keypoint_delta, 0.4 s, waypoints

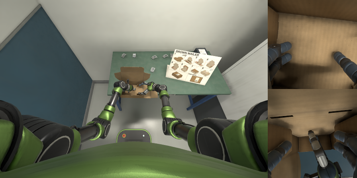R 63 868 460, -85 53 1, -2 0 -100, 78, tips 0 -47 145, 12 47 147, -12 47 147. L -53 892 464, -4 95 31, 100 4 1, 76, tips 0 47 145, 12 -45 147, -12 -46 146. Base. Head 0 62. Camera 913, 0 88 47, 100 0 0

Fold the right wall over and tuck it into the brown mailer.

R498501501500499504500499495t500498500i500500500m500501500 L498510500508499498499500499t500504500i500500500m500501501 B500500500
